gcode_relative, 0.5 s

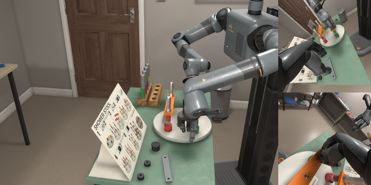R 347 120 168, 1 -1 -100, 7 100 -1, 29, tips 16 25 123, 26 69 124, 6 71 124, -14 43 56. L 480 400 232, 0 1 -100, -1 100 1, 51, tips 17 -13 124, 27 -80 125, 6 -80 124, -13 -40 67. Base. Camera 801 1314 916, -12 -88 -46, -99 15 -3

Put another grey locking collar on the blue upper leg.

T1 G91 G1 X1.0 Y2.8 Z-0.8 A0.7 B0.0 C-54.6 S14.4
T1 M100 (thumb) -0.1 -2.7 1.0
T1 M100 (index) 0.0 1.0 0.2
T2 G91 G1 X0.0 Y0.0 Z0.0 A0.0 B0.0 C0.0 S51.0
